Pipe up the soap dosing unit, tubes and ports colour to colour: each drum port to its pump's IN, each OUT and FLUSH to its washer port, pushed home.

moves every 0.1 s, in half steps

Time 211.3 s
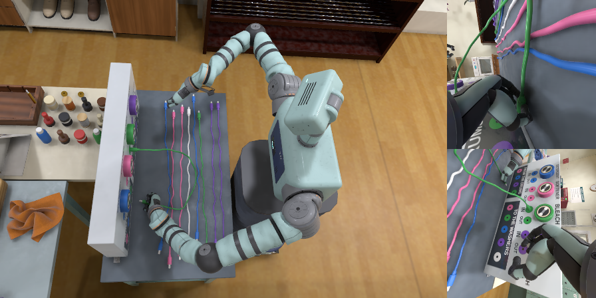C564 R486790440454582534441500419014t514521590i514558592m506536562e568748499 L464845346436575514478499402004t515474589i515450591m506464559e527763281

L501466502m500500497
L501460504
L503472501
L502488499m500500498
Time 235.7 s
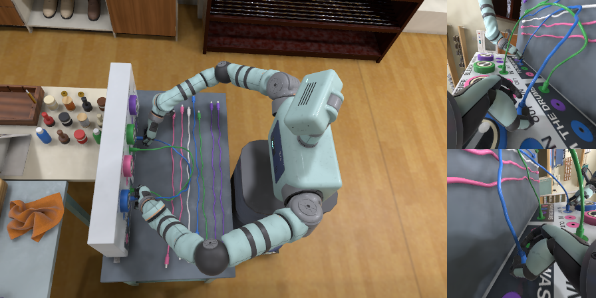C564 R455834415443582498505500400012t514522590i515557592m506536562e540776470 L459805338443582497504500400012t514478590i515443592m506464562e525721277

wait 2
R504496499 L502496499
hold
R502496499t500505500i500495500 L500496500t500495500i500505500
L498496501
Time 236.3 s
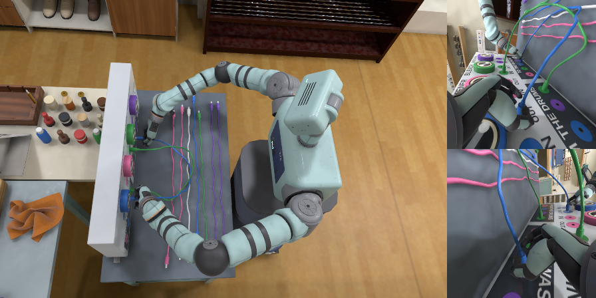C564 R456834415443582498505500400011t514522590i515557592m506536562e540776470 L459805338443582497504500400012t514478590i515444592m506464562e525721277

R500496500i500495500 Lt501496500i501505500
Ri501495500 Li501505500
Ri501495500 L502498499t500499500i500505500
Rt501501500i501495500 Lt500498500i500505500
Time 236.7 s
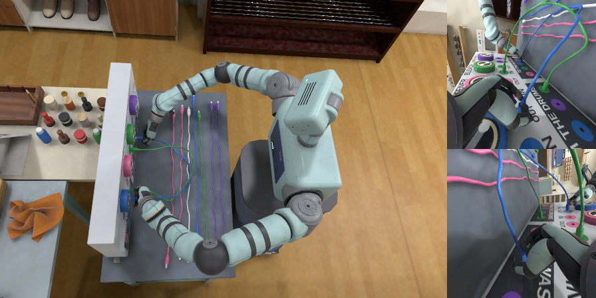C564 R455834415443582498505500400003t514527590i515549592m506536562e540776470 L459805338443582497504500400004t515473590i515451592m506464562e525721277

Rt501502500i500500499 Lt500497500i500500499
Rt500503500 Lt500497500i500499499
Rt500504500 Lt500496500i500499500
Rt500504500 Lt500496500
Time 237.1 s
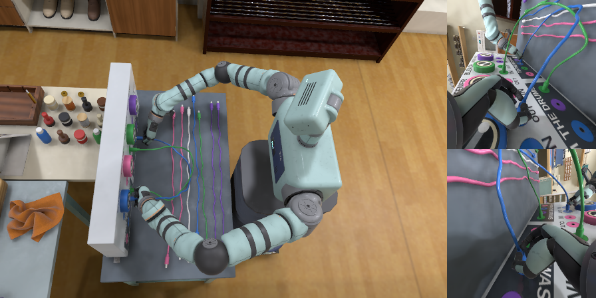C564 R455834415443582498505500400001t515529591i515549591m506536562e540776470 L459805338443582497504500400001t515471590i515451591m506464562e525721277

Rt500500499i500499499 L502496499t500499499i500502499
R504494499t501503498i501495498m500500499 L500494500t500497497i501506497m500500499
R501494497t501506496i502491496m500500497 Lt501493496i502509495m500500497
R495496498t501508496 L496498499t501492495
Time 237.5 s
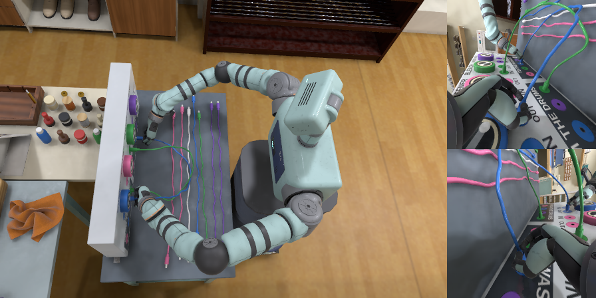C564 R455833415443582498505500400000t515530590i516549591m506536561e540776470 L458804338443582497504500400000t515471590i515452591m506463561e524721277

R489498500t500509495i501491495m500500497 L490498497t500492496m500500497
R483498500m500500497 L484498497t500491496m500500497
R480498499 L480500497
R477500500i502492496m500500497 L476502494i501509496m500500497
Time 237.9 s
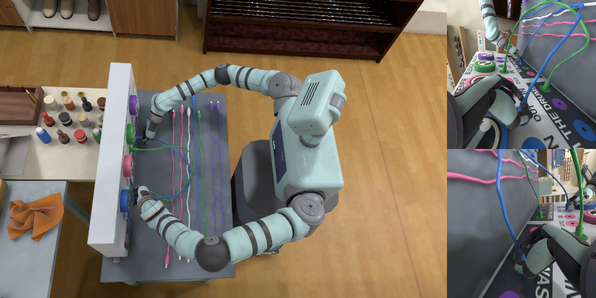C564 R454833415443582497505500400001t516529591i516548590m506536557e539776468 L458804338443582498504500400001t517471590i516452591m506463557e524721279

R476504498 L475504494
R474504499 L471506496
R475504502t498510495m500500498 L473506497t499490495m500500498
R474502503 L476504498
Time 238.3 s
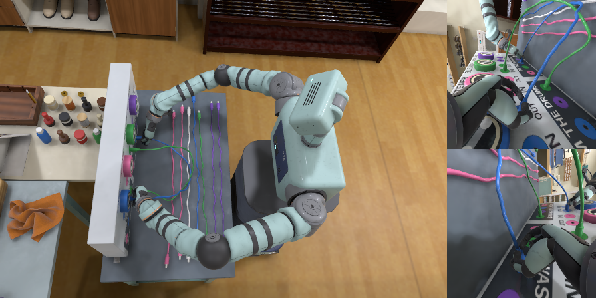C564 R453833415443582497505500400001t518529590i518548589m506536555e538776466 L456804338442582498504500400001t517471590i517452591m506463555e523722280

hold
R475502501m500501499 Lm500499499
L477506495
hold
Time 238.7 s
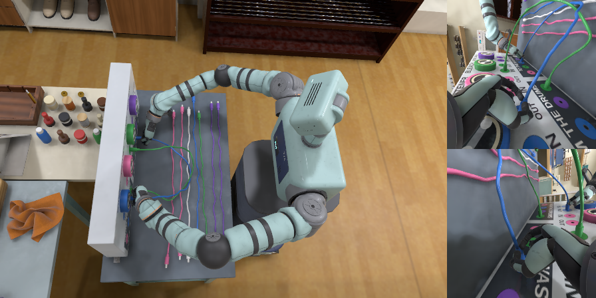C564 R453833415443582498505500400001t519529590i518548589m506537553e537776466 L456804338442582498504500400001t517471590i517452591m506463553e523722281

hold
hold
R481504500
R487504500t499505498i500496499 L483504495t499495498i500504498
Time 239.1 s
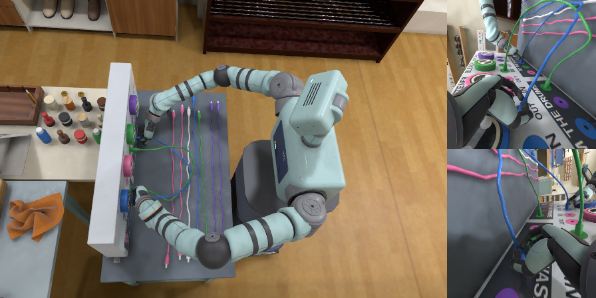C564 R452833415442582498505500400001t519529590i518548589m506537553e537776465 L456804338442582498504500400001t517471590i517452591m506462553e523722281

R500502500t500501500i500499500 L499504496t500499500i500501500
R506502500t500499500i500501500e506492517 L506502498t500501500i500499500
Rt500498500i500502500 Lt500502500i500498500
R506496500t500497500i500503500 L506498498t500503500i500497500
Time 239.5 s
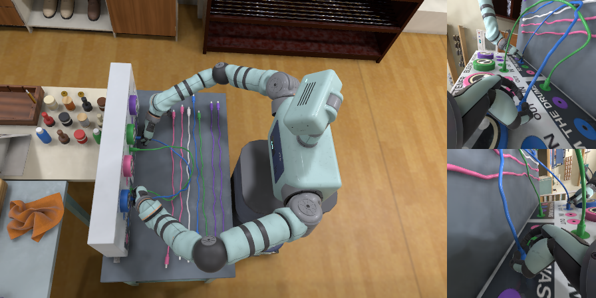C564 R452834415443582498504500400002t518528590i518548589m506537553e538775468 L456804338443582497504500400002t517471590i517452590m506462553e524721278

R511490500t500497500i500504501 L508492497t500504500i500496501
R515486499t498493501i499507502m500499503 L515488499t499507500i499491501m500501503
R519480500t497494501i498506502m500500505 L522482501t498505501i498493501m500501506
R527462503500510500500t497496500i498505502m500500506 L536472500500492500500m500501506
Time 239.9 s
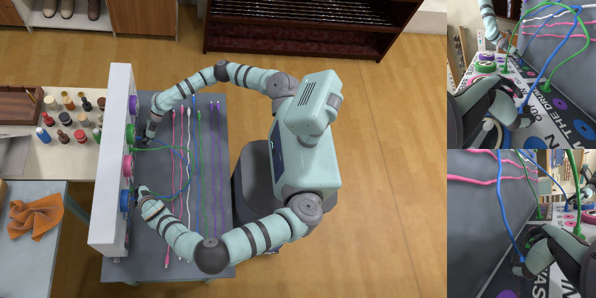C564 R455831415443582498504500400011t517522591i517555591m506537556e539774471 L459803338442582497504500400012t517478590i516444591m506463556e525719277

R536438506503524501500i498503501m500500505 L559464498498478501500t498501500i498498500m499500505
R544422503503532501500t498500499m499500504e504464530 L573464495499468503500m499500504e525474468
R546416503501536502500t499500500i499501500e528468541 L572468487499466503500t499501500e523480470
R544416505499538503500m500500502 L563476475498466501500m500500502
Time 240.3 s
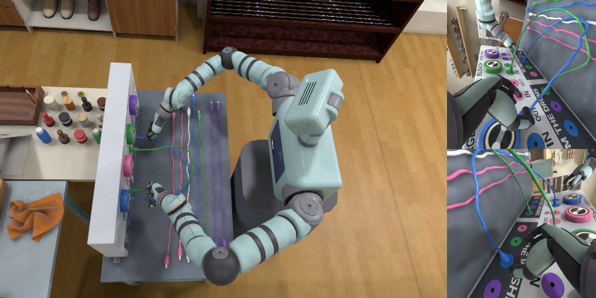C564 R464816417443581512482502402014t515521590i515558592m505537561e545764482 L473795336443581485525499403013t515479590i514442591m505464561e531713270

R540416505501538502500 L552488462496464501500
R536420511501538502500 L537496450497464503500
R537432514501538502500 L529506439499466503500
R537446525501538502500 L525514427498466501500
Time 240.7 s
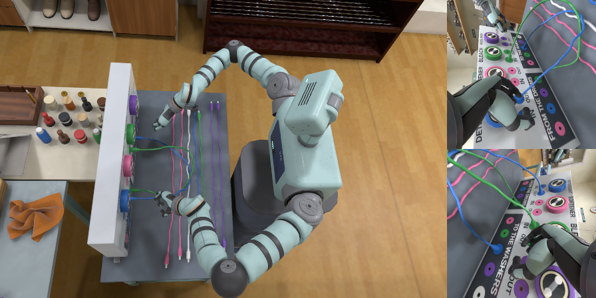C564 R472799420447580529455502411014t514521591i514558591m505537562e549761487 L482795325448580469550499413014t515479590i514442591m505464562e535715262

R535466538503538501500 L523516422496464501500
R533490552503538501500 L521516422496464501500e520510474
R530510566503538501500 L520518425498466501500e522510473
R529522575503538501500 L520520427497466503500e519516476
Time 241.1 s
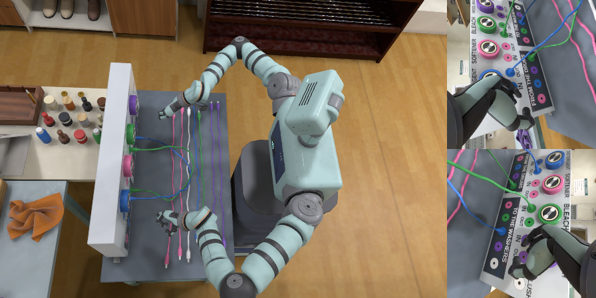C564 R480796432456579544431502428014t514521591i514558591m505537562e555759491 L487799308458579455571498430014t515479590i514442591m505464562e541718255

R527528575503538501500 L517524428497464503500
R522536568503538501500 L514530438496464501500
R521546558503538501500 L511542449496466501500
R514558544503536501500 L508554463499466503500
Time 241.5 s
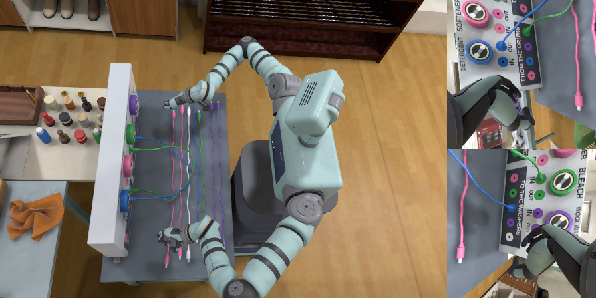C564 R485805447470578555413502450014t514521591i514558591m505537562e563762493 L490807293471577444587498452014t515479590i514442591m505464562e542724252

R506570530503536503500 L506564475499464503500e466552525
R502578518503538503500 L501572485496466501500
R500582511503536501500 L499576492496466501500
R499584504503536501500 L501578496499466503500
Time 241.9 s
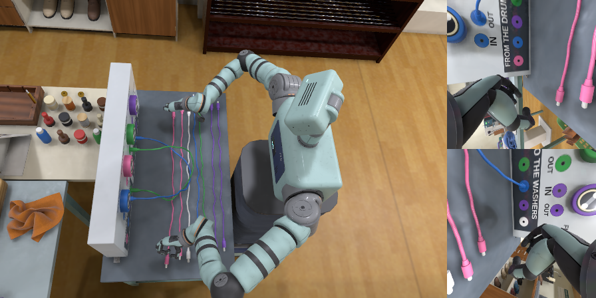C564 R486822453486576563403501476014t514521591i514558591m505537562e564777486 L491823289486576436597499477014t515479590i514442591m505464562e535737259

R501586504503536503500 L502580493499466503500e474572541
R501566502501526502500 L502560495499474503500
R502528499500512500500 L502524499
L502502499
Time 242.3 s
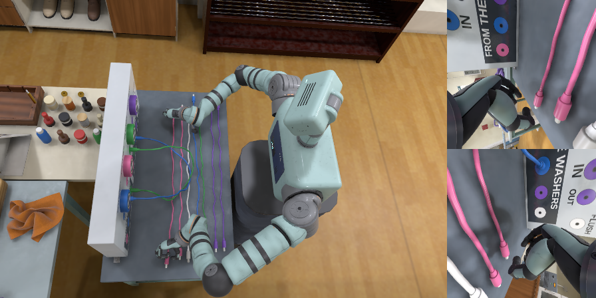C564 R486836454497576565400501495014t514521591i514558591m505537562e563788477 L491836288497575434600500495014t515479590i514442591m505464562e532749265

hold
hold
hold
R499498498
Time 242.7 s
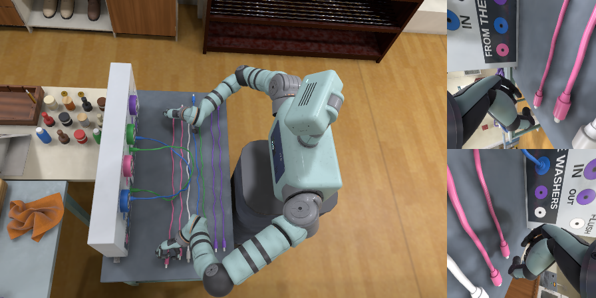C564 R486836454498575566400500496014t514521591i514558591m505537562e563788477 L491836288497575434600500495014t515479590i514442591m505464562e532749265

R497500499 L498498501
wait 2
L502496499
hold
R503500501 L502500499
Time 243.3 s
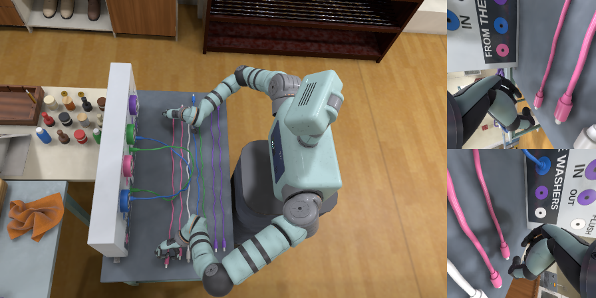C564 R486836454498575566400501496014t514521591i514558591m505537562e563788477 L491836288497575434600500495014t515479590i514442591m505464562e532749265

R503518501 L500518500
R502536499500502500500 L501536502500498500500
R500538500e493506488 L503538501
R502530499e493502492 L502532499
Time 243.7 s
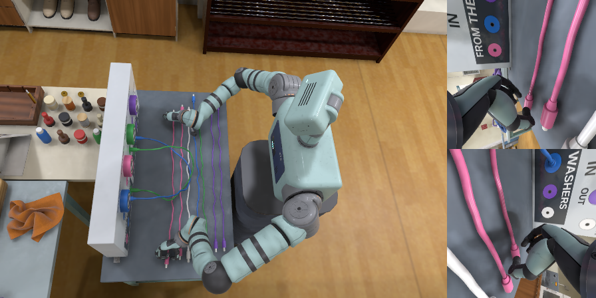C564 R486842454498575566400501497014t514521591i514558591m505537562e563790475 L490842288497575434600500496014t515479590i514442591m505464562e531754267

R502516499 L502518499
hold
R502498499
hold
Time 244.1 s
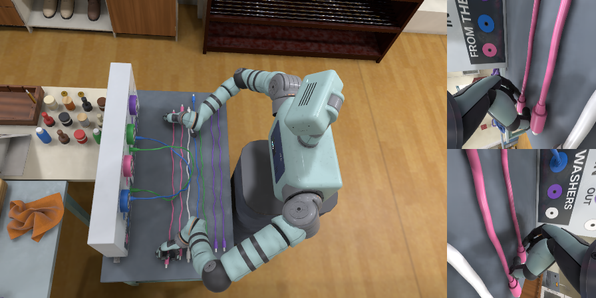C564 R486845454498575566400501497014t514521591i514558591m505537562e562790475 L491845288497575434600500496014t514479590i514442591m505464562e531756268

Rt501503500i500497500 Lt500497500i500502500
R503498501t501505500i500495500 Lt500495500i500504500
L501498497i500504500
Ri501495500 Li500505500
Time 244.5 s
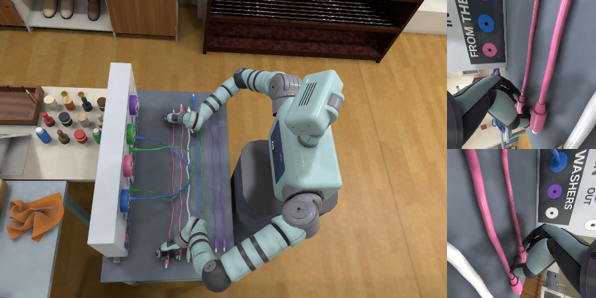C564 R486845454498576565400501497010t514523591i514555591m506537562e562790475 L490845288497575434600500496010t514476591i514444591m505464562e532756268

Ri501495500 Li500505500
Rt501502500i501495500 Lt500499500i500505500
R501500502i500499500 Lt500498500i500503500
Rt500503498i500496498m500500499 Lt500499499i500502499m500500499
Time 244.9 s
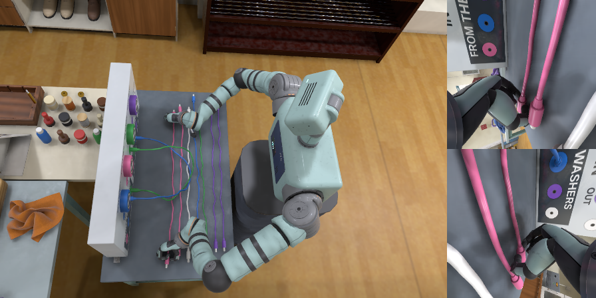C564 R486845454498576565400501497006t514525591i515551592m506537562e562790475 L490845288497575434600500496006t514474591i515449592m505464562e532756268

Rt501508496i501492496m500500497 Lt501495497i501506497m500500498
Rt502512494i502489494 Lt501492496i502509495m500500497
R503498501t502511495m500500497 Lt501496498i501505497m500500497
R502490499i502489495m500500497 L503490501t500498499i500503498m500500497
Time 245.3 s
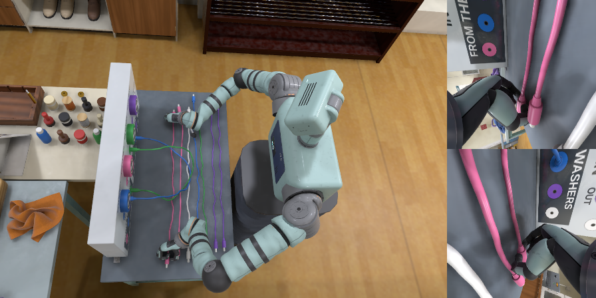C564 R486845454498576565400501497004t514527589i515550591m506537559e562790475 L490845288497575434600500496004t515473590i515450591m505464559e532756268

R502480499 L501480504m500500497
R503468497t501507498i501492497m500500497 L501466504t501496499i501505499
R502460495t501504499i501495498 L503460503m500500497e496472495
R501472497m500500498 L503472501
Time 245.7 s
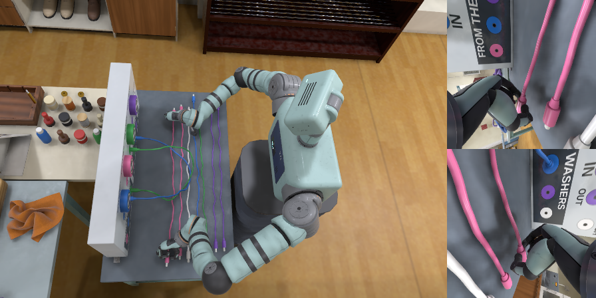C564 R486839453498576565400501497004t515526590i515549592m506537556e563789476 L490839288497575434600500496005t515474590i515450592m505464556e531752266

R502488499m500500498 Lt501494499i501505498m500500498
Rm500500498
Lt500494498m500499498
R502490499501498502500 L503492501500502500500
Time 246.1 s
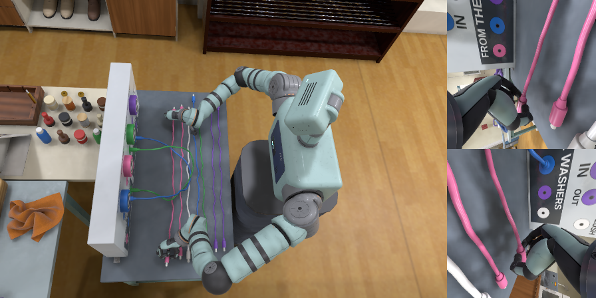C564 R486838453498576565400501497005t515526590i515549592m506537554e563789476 L490838289497575434600500496004t515474591i516450592m505463554e531751266

R502452495500486500500m500501499 L503466503500514500500
R504412492499474498500e499450545 L503438503502526499500
R506394492497468499500t500506498i501494497 L506426504501530497500i501506497
R507394489497466499500t500507497i501493496 L506426504501532497500t501493497i501507496
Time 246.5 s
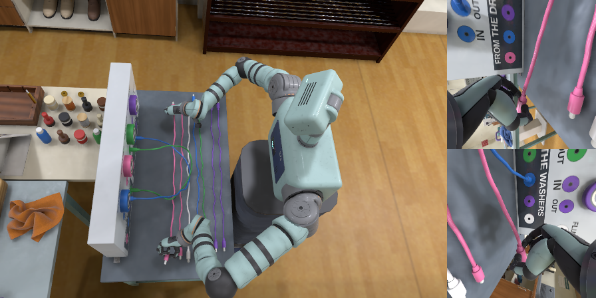C564 R486826452490576564401501483005t515526590i515549592m506538553e563779484 L490829289489576436598499482005t515473590i516450592m505463553e534741261

R505402479499466498500t500508497i501492496 L504426505501532497500t501492496i501508495e526436467
R502412463499466498500t501509496i502491495 L501426504502532499500t501491496i501509495e530432470
R499434439497464497500t501510495i502490494 L500428506502532499500t501490496i502510495e533436473
R497456416497464497500t501511495i502489494 L499432509501530497500t501489496i502511494
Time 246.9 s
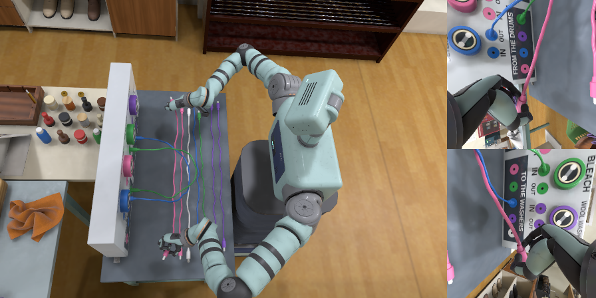C564 R486805443472577557411502454004t515527590i515549592m506538553e561769490 L490811291473577442590498456004t515473590i515450592m505463553e541726253

R498470405499466498500 L493436517503530497500
R498478399497468499500t501509496i502490494 L488440526503532497500
R497482397497468497500t501508497i502491495 L482448532502532499500t500491496i502510495
R496484400497466499500t501509496i502490495 L477456536502532499500t500490496i502511494
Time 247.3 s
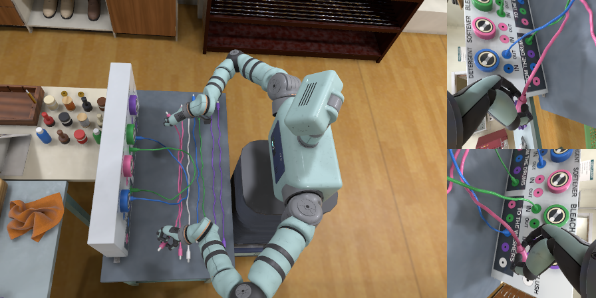C564 R484800421460578548425503434004t515527590i515549591m506538553e550772482 L487799297461578451576498435004t515473590i515450592m505463553e546717251

R496484400497466499500t501511495i502489494 L476476534501532497500t500494498i501508496m500499500e498478507
R498484399497466497500 L476498528503532497500t500496499i501506497e490492512
R498484399497468497500 L474522518504532499500
R498482399497468499500 L476540511502532499500t501494497
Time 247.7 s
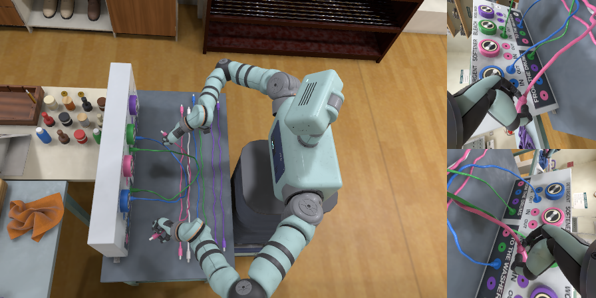C564 R483797398451579536444503417004t514527590i515549592m506538553e539774470 L481798304452579463558498419005t514474591i515450592m505462553e545715252

R498484399497466499500 L477556506502530499500t501492497i501508496
R496484400496466499500 L476562504504530499500t501491496i502509495
R496484401495466498500 L475562502504532499500t501490495i502510494
R493486403497466497500 L477562502502532499500t501489495i502511494
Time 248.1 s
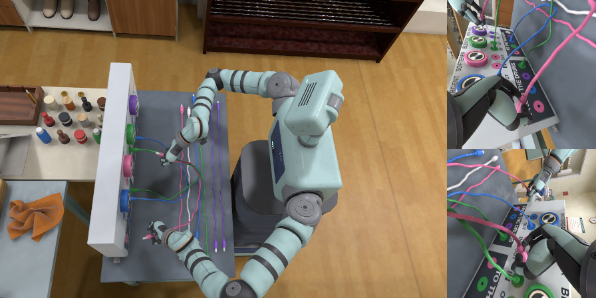C564 R481794375445581521468502405004t514527590i515549592m506538553e530773457 L474812305445580477537498407005t514473590i515450592m505462553e542726252

R478500414497466499500 L478564504501532497500
R458518430497466499500 L475562502503532497500
R440536451497464497500 L474560503504532499500t502489495
R427546469495468498500 L472556504502530499500
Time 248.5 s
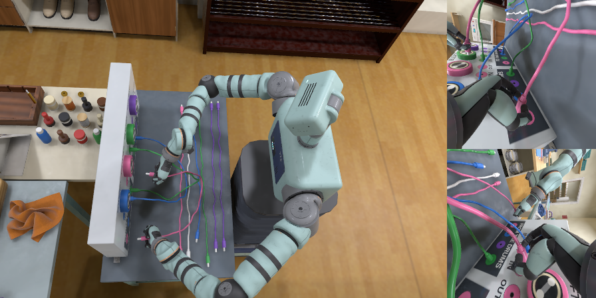C564 R472798358443582505494502400004t514527590i515549592m506538553e523770446 L468827306443582492513499401004t514473590i515450592m505462553e539742254

R429536485496480501500 L469538503500518500500
R444522497498490501500 L467518501
R469508503 L480506503t501491496i502509494
Lt500495498i501506496
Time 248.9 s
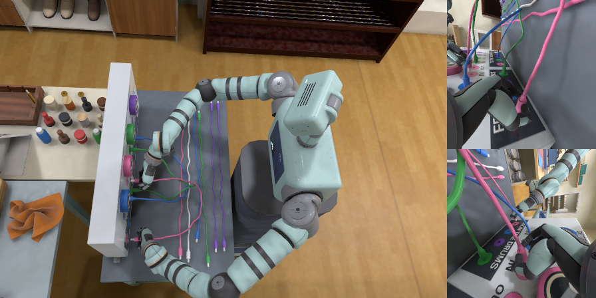C564 R460805355443582498504501400004t514527590i515549592m506538553e521768440 L461834306443582497504499400004t515473590i515450592m505462553e537750259

R501496504t503509497i502491495 Lt500496499i501505497
Rt502505499i501494497 L504494501
Rt502504499i500495498
Lt501495498
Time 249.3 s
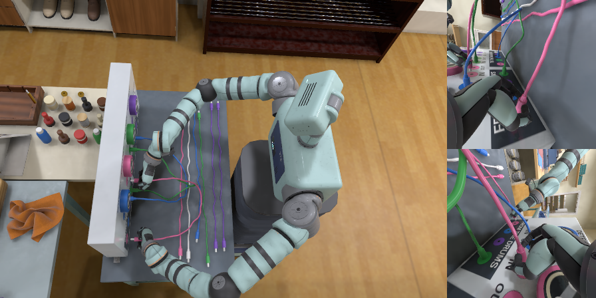C564 R460804355443582498504500400005t515526590i515549592m506538553e521768440 L462833306442582497505499400005t515474591i515450591m505462553e537750259

L501498502
R497502503i501495497 L495500504
R488506502 L488504508
R488504502 L488504507
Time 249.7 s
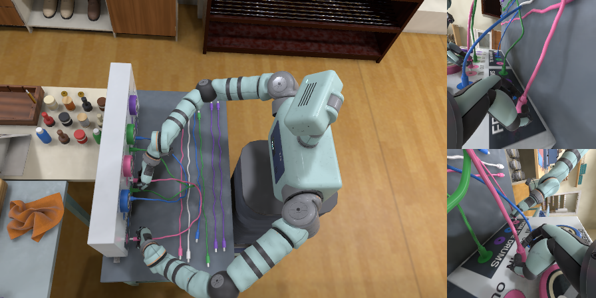C564 R458806355443582498504500400005t515526590i515549592m506538553e521768440 L460834307442582497505500400005t515474590i515450591m505462553e536751260

R490498501 L490500501
R490496501 L490496501
R491496499 L490496501
Rt500506498i501494498 L494496500500500500500
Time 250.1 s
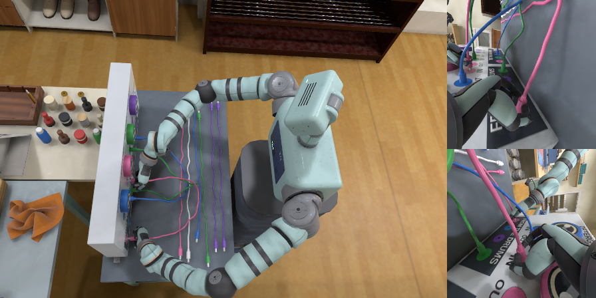C564 R456806355443582498504500400005t516526590i515549591m506538553e520768438 L457835307442582497505499400005t515474590i515450591m505462553e534752263

R494498502t499508497i501493497
Rt499509496i501492496 Lt500494498i501506498
Rt500510496i502491496 Lt500492497i501507497
Rt500511495i502490495 Lt500491496i501508496
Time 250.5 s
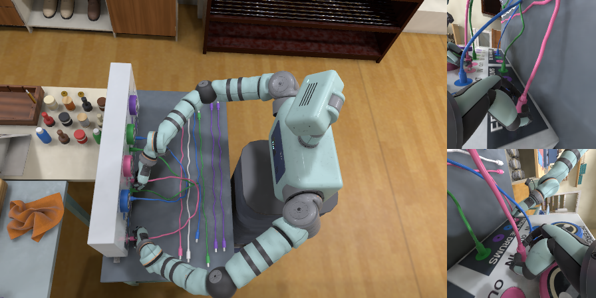C564 R456806355443582498504500400005t516526590i515549591m506538553e520768438 L457835307442582497505500400005t515474590i515450591m505462553e534752263

Li502509495
R499498504 Lt500490496i502510495
R508498504 Lt500489495i502511494
R514498503 Lt501489495
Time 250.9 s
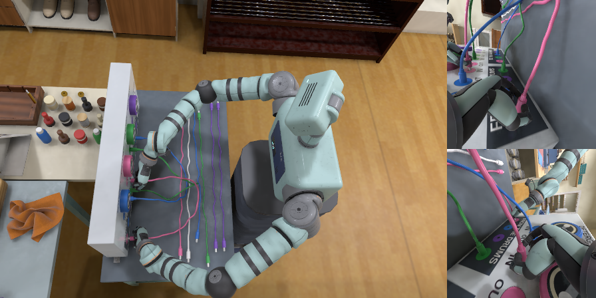C564 R456806355443582498504500400004t516527589i515549591m506538553e520768438 L457835307443582497504500400004t515473590i515450591m505462553e534752263

R514498503t500509496i502491495
Rt500505498i501494497
Rt500504499i500495498
hold
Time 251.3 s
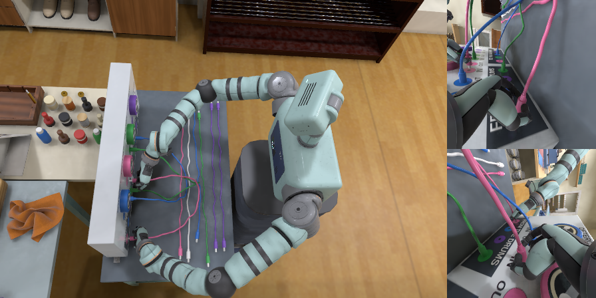C564 R458806355443582498504500400005t515526590i516549592m506538553e521768439 L457835307443582497504500400004t515473590i515450591m505462553e534752263

hold
hold
hold
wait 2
R497494499
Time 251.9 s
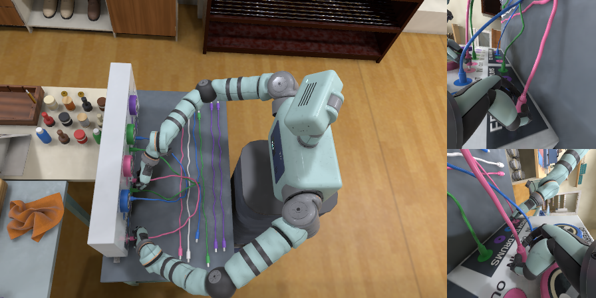C564 R457806355443582498504500400005t515526590i515549592m506538553e521768439 L457835307443582497504500400004t515473590i515450591m505462553e534752263

R491492499
R489494500
R491498499
R496498499
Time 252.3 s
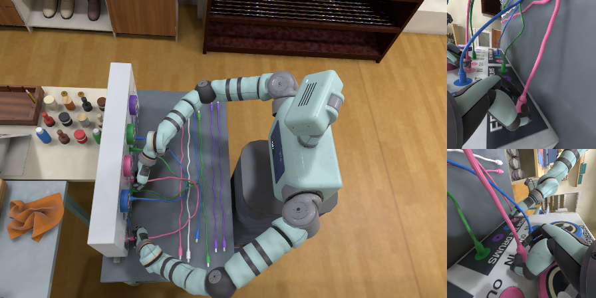C564 R455805355443582498504500400005t515526590i515549592m506538553e520767438 L457835307443582497504500400004t515473590i515450591m505462553e534752263

R499496503t500506498i501495497
Rt500507497i501494496
R499498503t500508497i501493496
Rt501509496i502492495
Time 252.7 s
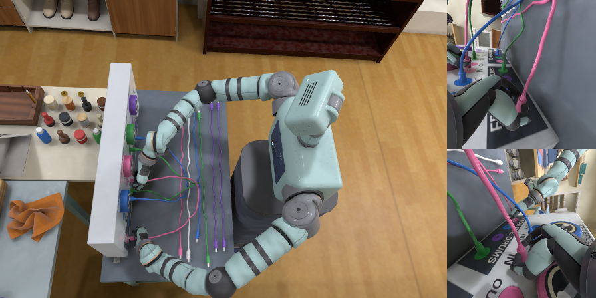C564 R455805355443582498504500400005t515526590i515549591m506538553e520767438 L457835307442582497505500400004t515473590i515450591m505462553e534752263

Rt501510496i502491495
Rt501511496i502490495
L500496500
R498498501 L497492499
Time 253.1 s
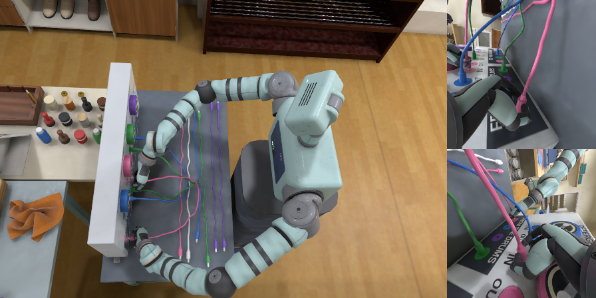C564 R455805355443582498504500400004t515527590i516549591m506538553e520767438 L457835307443582497504500400004t515473590i515450591m505462553e534752263

R496496501t500511495i501490494 L496492499
R494496502 L494492500
R492498501 L493496498
R491500499 L490498497t500490496
